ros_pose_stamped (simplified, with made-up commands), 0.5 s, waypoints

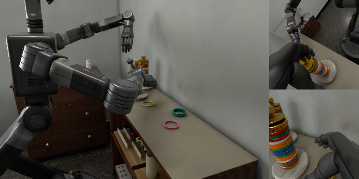R 523 7 115, -1 70 -72, 97 17 15, 96, tips 14 -10 124, 21 105 124, 4 105 125, -13 105 122, -28 102 104. L 494 239 298, 0 0 -100, 42 91 0, 80, tips 15 1 124, 21 -94 125, 4 -94 125, -12 -94 122, -27 -95 107. Base. Camera 119 -982 475, 32 89 -34, 94 -34 -1
right_pose: {position: {x: 0.5232, y: 0.0074, z: 0.1147}, orientation: {x: -0.576, y: -0.726, z: -0.290, w: 0.239}}
right_gripper: {position: 0.0960}
right_thumb: {thumb_x: 0.0144, thumb_y: -0.0104, thumb_z: 0.1235}
right_index: {index_x: 0.0211, index_y: 0.1046, index_z: 0.1243}
right_middle: {middle_x: 0.0037, middle_y: 0.1046, middle_z: 0.1254}
right_ring: {ring_x: -0.0128, ring_y: 0.1054, ring_z: 0.1218}
right_little: {little_x: -0.0277, little_y: 0.1020, little_z: 0.1036}
left_pose: {position: {x: 0.4940, y: 0.2386, z: 0.2983}, orientation: {x: -0.215, y: -0.977, z: -0.002, w: 0.001}}
left_gripper: {position: 0.0796}
left_thumb: {thumb_x: 0.0146, thumb_y: 0.0006, thumb_z: 0.1244}
left_index: {index_x: 0.0212, index_y: -0.0940, index_z: 0.1254}
left_middle: {middle_x: 0.0038, middle_y: -0.0940, middle_z: 0.1255}
left_ring: {ring_x: -0.0124, ring_y: -0.0940, ring_z: 0.1220}
left_little: {little_x: -0.0275, little_y: -0.0952, little_z: 0.1070}
base: {forward: 0.0000, left: 0.0000, turn_left: 0.000}

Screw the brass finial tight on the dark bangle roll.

right_pose: {position: {x: 0.5214, y: -0.0575, z: 0.1676}, orientation: {x: -0.574, y: -0.727, z: -0.290, w: 0.240}}
right_thumb: {thumb_x: 0.0146, thumb_y: -0.0099, thumb_z: 0.1239}
right_middle: {middle_x: 0.0037, middle_y: 0.1045, middle_z: 0.1253}
right_ring: {ring_x: -0.0127, ring_y: 0.1049, ring_z: 0.1218}
right_little: {little_x: -0.0279, little_y: 0.1033, little_z: 0.1028}
left_pose: {position: {x: 0.4837, y: 0.2740, z: 0.3018}, orientation: {x: -0.153, y: -0.988, z: -0.001, w: 0.001}}
left_gripper: {position: 0.0799}
left_thumb: {thumb_x: 0.0145, thumb_y: 0.0010, thumb_z: 0.1243}
left_index: {index_x: 0.0213, index_y: -0.0941, index_z: 0.1254}
left_middle: {middle_x: 0.0038, middle_y: -0.0944, middle_z: 0.1256}
left_ring: {ring_x: -0.0124, ring_y: -0.0941, ring_z: 0.1220}
left_little: {little_x: -0.0273, little_y: -0.0946, little_z: 0.1070}
base: {forward: -0.0001, left: -0.0001, turn_left: 0.000}
